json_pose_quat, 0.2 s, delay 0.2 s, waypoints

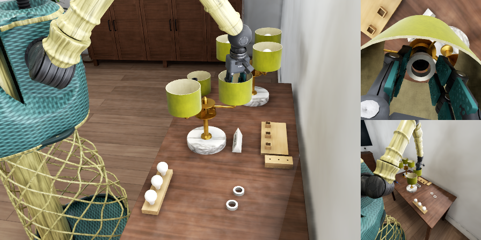R 723 -352 298, 5 16 -99, -97 24 -1, 39. Base. Camera 0 -1370 937, 35 77 -53, 89 -46 -7
{"arm": {"position": [0.723, -0.352, 0.298], "rotation": [0.069, -0.613, 0.785, 0.050], "gripper": 0.039}, "base": [0.000, 0.000, 0.000]}

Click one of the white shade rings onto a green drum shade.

{"arm": {"position": [0.724, -0.353, 0.295], "rotation": [0.067, -0.613, 0.785, 0.049], "gripper": 0.028}, "base": [0.000, 0.000, 0.001]}
